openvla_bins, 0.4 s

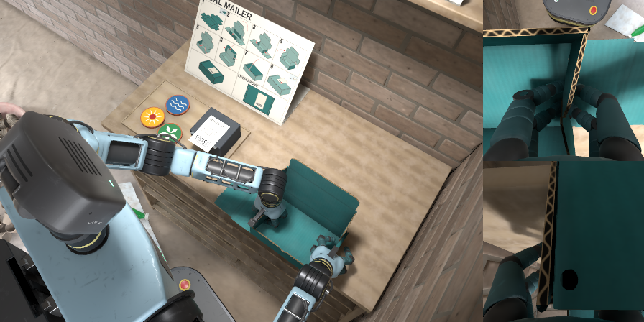R 263 248 1164, 45 -16 88, -78 -54 30, 29, tips 18 -23 130, 19 22 130, -19 22 130, -19 -23 131. L 82 164 1243, 2 47 89, -76 -57 31, 0, tips 18 9 128, 19 -4 128, -19 -6 128, -19 7 128. Base. Camera 1989, -1 -47 -88

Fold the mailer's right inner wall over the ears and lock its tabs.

125 129 108 85 98 144 99 128 124 129 128 132 129 128 132 129 128 124 128 128 128 128 128 128 128 0 128 128 128 128 128 128 128 128 128 128 128 128 128 128 128
